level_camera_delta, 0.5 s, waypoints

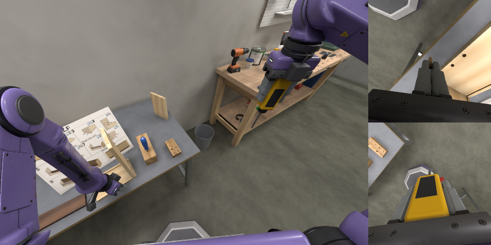R 261 240 324, 0 100 1, 100 0 -5, 46. L -306 701 196, 20 97 13, -86 11 49, 6. Base. Camera 760, 0 74 67, 100 0 0

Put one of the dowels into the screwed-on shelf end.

R500499500500500500490 L468495536505495511494 B500500500
